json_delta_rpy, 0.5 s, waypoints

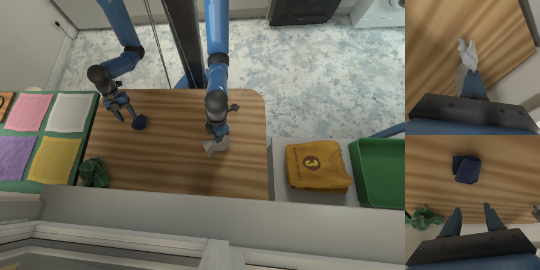R 497 -191 288, 40 14 -91, -34 94 0, 51. L 585 237 289, 27 0 -96, 82 53 23, 3. Base. Camera 812 276 1028, -31 -14 -94, -8 99 -12

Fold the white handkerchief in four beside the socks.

{"right": {"position": {"x": -0.1, "y": 0.0, "z": 0.0}}, "left": {"position": {"x": 2.7, "y": 3.3, "z": 0.7}, "rotation": {"roll": 0.4, "pitch": -0.1, "yaw": -0.9}, "grip": 0.04}, "base": {"forward": 0.1, "left": 0.2, "turn_left": 0.0}}
